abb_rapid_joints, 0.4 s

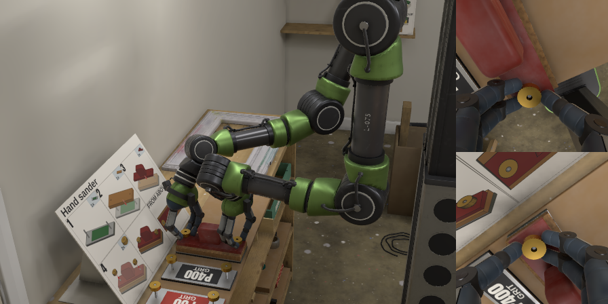R joints -35 19 70 20 -53 149, 524 130 923, -1 0 -100, -50 -86 0, 20, tips 0 -18 144, 12 19 146, -12 17 146. L joints -6 -8 102 38 -109 73, 377 125 923, 1 0 -100, -51 -86 0, 19, tips 0 17 145, 12 -20 147, -12 -17 146. Torso joints 794. Base. Camera 36 1272 1781, 27 -85 -45, -96 -29 -3
T_ROB_R: MoveAbsJ [-35.3,18.9,69.7,19.9,-52.9,148.6], vmax, fine, tool0;
T_ROB_R: g_MoveTo 19.6;
T_ROB_R: Set_thumb [0.0,-18.5,144.3];
T_ROB_R: Set_index [11.5,19.3,146.4];
T_ROB_R: Set_middle [-11.5,17.2,145.8];
T_ROB_L: MoveAbsJ [-6.2,-7.7,102.1,38.2,-108.6,73.1], vmax, fine, tool0;
T_ROB_L: g_MoveTo 18.8;
T_ROB_L: Set_thumb [0.0,17.4,144.8];
T_ROB_L: Set_index [11.5,-19.6,146.8];
T_ROB_L: Set_middle [-11.5,-17.4,145.9];
Set_torso [793.5];
Set_base [0.0,0.0,0.0];

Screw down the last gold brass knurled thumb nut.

T_ROB_R: MoveAbsJ [-32.2,24.1,61.8,37.4,-69.3,109.5], vmax, fine, tool0;
T_ROB_R: g_MoveTo 24.7;
T_ROB_R: Set_thumb [0.0,-21.0,144.2];
T_ROB_R: Set_index [11.5,21.2,146.4];
T_ROB_R: Set_middle [-11.5,20.4,145.7];
T_ROB_L: MoveAbsJ [-5.2,-13.7,107.6,39.6,-86.8,99.2], vmax, fine, tool0;
T_ROB_L: g_MoveTo 24.5;
T_ROB_L: Set_thumb [0.0,20.3,144.7];
T_ROB_L: Set_index [11.5,-21.3,146.6];
T_ROB_L: Set_middle [-11.5,-19.3,145.8];
